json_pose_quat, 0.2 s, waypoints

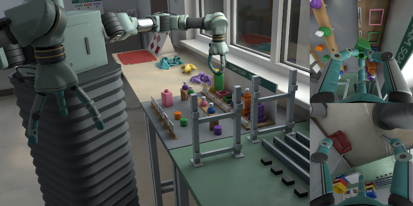R 437 -284 334, 0 0 -100, 0 100 0, 142, tips 0 -82 147, 71 41 147, -71 41 147. L 277 682 173, 0 -1 -100, 11 99 -1, 16, tips 0 15 146, 14 -8 146, -15 -8 146. Base. Camera 1024 -612 620, -63 68 -37, 76 65 -9
{"right": {"position": [0.437, -0.284, 0.334], "rotation": [0.001, 0.000, -1.000, 0.000], "gripper": 0.142, "thumb": [0.000, -0.082, 0.147], "index": [0.071, 0.041, 0.147], "middle": [-0.071, 0.041, 0.147]}, "left": {"position": [0.277, 0.682, 0.173], "rotation": [0.002, 0.053, 0.999, -0.007], "gripper": 0.016, "thumb": [0.000, 0.015, 0.146], "index": [0.014, -0.008, 0.146], "middle": [-0.015, -0.008, 0.146]}, "base": [0.000, 0.000, 0.000]}

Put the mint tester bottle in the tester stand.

{"right": {"position": [0.437, -0.285, 0.334]}, "left": {"position": [0.307, 0.720, 0.144], "rotation": [0.003, -0.142, 0.990, -0.001], "gripper": 0.002, "thumb": [0.000, 0.003, 0.140], "index": [-0.001, 0.000, 0.137], "middle": [-0.001, 0.000, 0.138]}}
